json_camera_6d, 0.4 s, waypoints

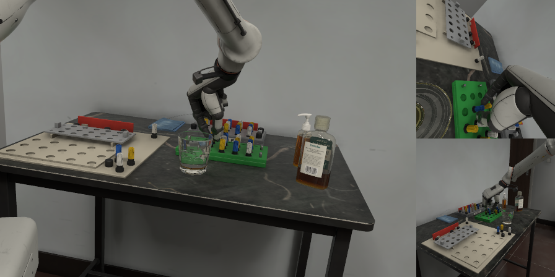R 7 -17 1036, 14 89 44, -60 -28 75, 6, tips 21 45 177, 23 83 179, 9 62 100, -14 58 88, -31 57 80. Base. Camera 1078, 9 -96 -27
{"arm": {"position": [0.007, -0.017, 1.036], "rotation": [-0.789, 0.369, -0.490, -0.598, -0.279, 0.752], "gripper": 0.006, "thumb": [0.021, 0.045, 0.177], "index": [0.023, 0.083, 0.179], "middle": [0.009, 0.062, 0.100], "ring": [-0.014, 0.058, 0.088], "little": [-0.031, 0.057, 0.080]}, "base": [0.000, 0.000, 0.000]}

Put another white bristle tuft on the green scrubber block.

{"arm": {"position": [-0.041, -0.043, 1.039], "rotation": [-0.789, 0.369, -0.490, -0.597, -0.280, 0.752], "gripper": 0.022, "thumb": [0.021, 0.036, 0.177], "index": [0.021, 0.097, 0.179], "middle": [0.009, 0.062, 0.104], "ring": [-0.014, 0.058, 0.092], "little": [-0.030, 0.056, 0.083]}, "base": [0.000, 0.000, 0.000]}
